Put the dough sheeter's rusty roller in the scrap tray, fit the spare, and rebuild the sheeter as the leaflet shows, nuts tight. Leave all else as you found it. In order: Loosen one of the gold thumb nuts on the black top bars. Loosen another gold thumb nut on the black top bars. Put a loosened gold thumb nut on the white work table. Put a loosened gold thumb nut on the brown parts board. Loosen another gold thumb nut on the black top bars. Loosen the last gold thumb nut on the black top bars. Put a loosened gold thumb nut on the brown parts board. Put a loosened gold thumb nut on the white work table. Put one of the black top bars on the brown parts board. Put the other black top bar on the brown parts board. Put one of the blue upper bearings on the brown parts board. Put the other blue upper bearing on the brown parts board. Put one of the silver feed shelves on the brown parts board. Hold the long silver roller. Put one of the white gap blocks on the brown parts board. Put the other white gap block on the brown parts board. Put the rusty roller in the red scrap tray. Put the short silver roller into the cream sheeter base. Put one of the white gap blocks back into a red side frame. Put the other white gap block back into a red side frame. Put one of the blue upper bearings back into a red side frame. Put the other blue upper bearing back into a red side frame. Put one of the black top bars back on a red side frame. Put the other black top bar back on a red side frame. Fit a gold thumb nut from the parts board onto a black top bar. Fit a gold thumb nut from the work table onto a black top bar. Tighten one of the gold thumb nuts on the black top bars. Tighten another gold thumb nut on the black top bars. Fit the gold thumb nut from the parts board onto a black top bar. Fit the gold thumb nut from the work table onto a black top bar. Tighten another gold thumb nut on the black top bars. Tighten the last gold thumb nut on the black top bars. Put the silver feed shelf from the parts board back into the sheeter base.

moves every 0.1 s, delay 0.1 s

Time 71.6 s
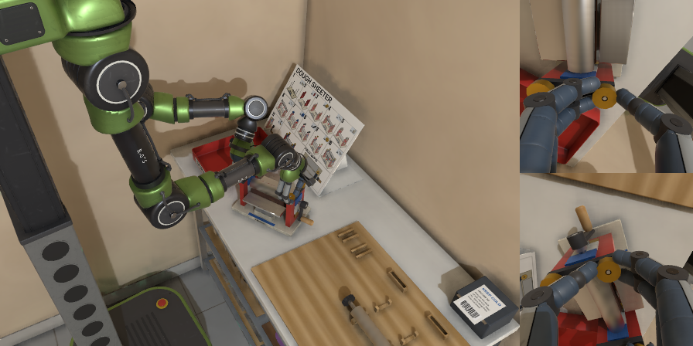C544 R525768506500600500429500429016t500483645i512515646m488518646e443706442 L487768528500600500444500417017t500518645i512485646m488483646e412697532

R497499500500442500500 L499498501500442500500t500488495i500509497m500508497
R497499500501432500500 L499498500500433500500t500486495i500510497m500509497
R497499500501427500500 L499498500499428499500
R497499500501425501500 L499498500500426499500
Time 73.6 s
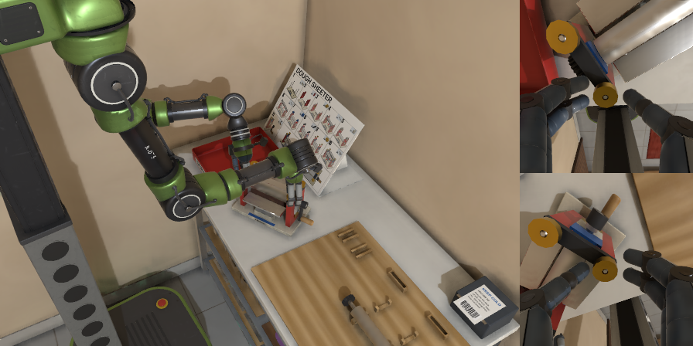C544 R525768505499600499506499400036t500473645i512527646m488526646e452704445 L488768529500600501525501403036t500527646i512473646m488474646e398703531

R499498501501566498500t500504499i500497499m500497500 L498498499499567501500t500495499i500503500m500503500
R500498501502548498500t500504500i500496500m500497500 L498498499499549501500t500496500i500504500m500504500
R500499501501528498500t500504500i500496500m500496500 Lt500496500i500505500m500504500
R499499501501511499500t500503501m500496501
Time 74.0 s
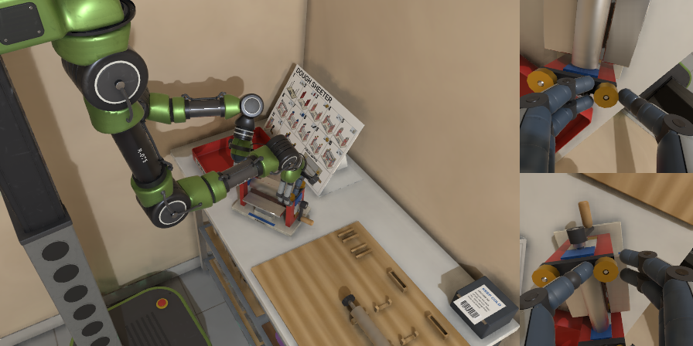C544 R525768505499600499438499422027t500478645i512522646m488522646e444706442 L488768529501600500454500411025t500521645i512479646m488479646e410698532

R499499500500501499500t500504500i500496500m500496500 L499499500500500500500t500499500i500501500m500501500
R498499500500483500500t500501500i500500501m500501500 L499500500500483500500t500495498i500503499m500504499
R498500500500462500500t500504498i500498499m500498499 L500500500501462500500t500489495i500507497m500508497
R498500500500445500500t500506498i500497499m500496499 L500500500500445500500t500486494i500509496m500511496
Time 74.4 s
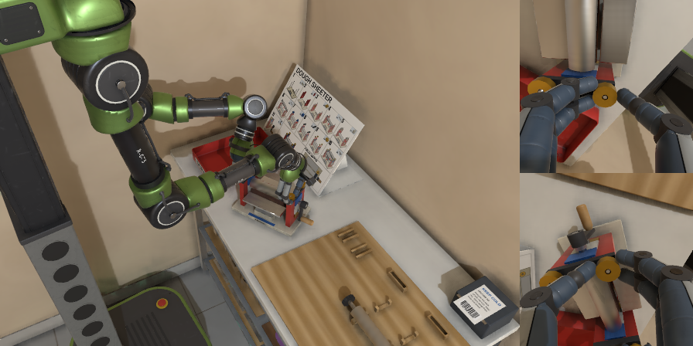C544 R525768506500600500434500425021t500481645i512518646m488519647e443706442 L487767529500600500449500414020t500519645i512482646m488481647e411698532

R498499500500434500500m500496499 L500499500500434500500i500507497
R498499501501429500500t500507498i500496499m500496499 L500499500500429500500t500486495i500507498m500511496
R498499501501427501500t500509497i500496499m500495499 L500498501500427499500t500487495
R497499500501426501500t500511496i500496498m500494498 L500498501500426499500
